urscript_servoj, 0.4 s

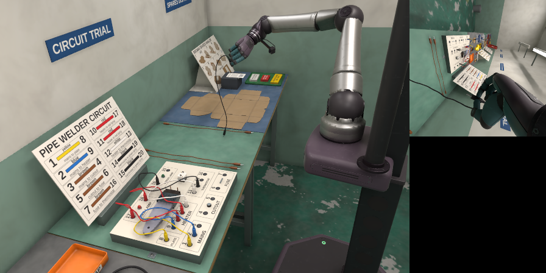R joints 76 49 68 77 18 74 -157, 568 -154 1148, 75 32 -58, -39 92 1, 0, tips 18 35 106, 19 55 108, 7 45 65, -10 42 58, -21 41 53. Torso joints 685. Base. Camera -59 1083 1591, 46 -73 -50, -86 -50 -7
servoj([1.3293, 0.8617, 1.1867, 1.3459, 0.3180, 1.2999, -2.7399])
rq_move(255)
set_thumb([0.018, 0.035, 0.106])
set_index([0.019, 0.055, 0.108])
set_middle([0.007, 0.045, 0.065])
set_ring([-0.010, 0.042, 0.058])
set_little([-0.021, 0.041, 0.053])
set_torso([0.685])
set_base([0.000, 0.000, 0.0000])

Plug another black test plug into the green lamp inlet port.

servoj([1.3218, 0.8313, 1.2091, 1.2893, 0.3339, 1.3414, -2.6968])
set_thumb([0.019, 0.038, 0.105])
set_index([0.019, 0.052, 0.106])
set_middle([0.007, 0.045, 0.067])
set_ring([-0.010, 0.042, 0.059])
